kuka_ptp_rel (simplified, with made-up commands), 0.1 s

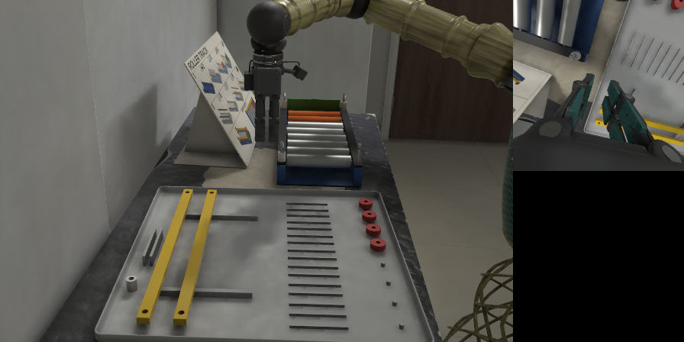R joints 110 46 79 111 -76 -89 -115, 681 -160 914, 0 0 -100, 3 100 0, 26. Torso joints 479. Base. Camera 720 989 1335, -1 -91 -41, -100 1 1

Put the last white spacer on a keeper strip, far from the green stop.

PTP_REL {A1 -0.37, A2 -2.78, A3 0.19, A4 -2.35, A5 0.09, A6 -0.04, A7 -0.37}
SET_torso({t1 -0.8})
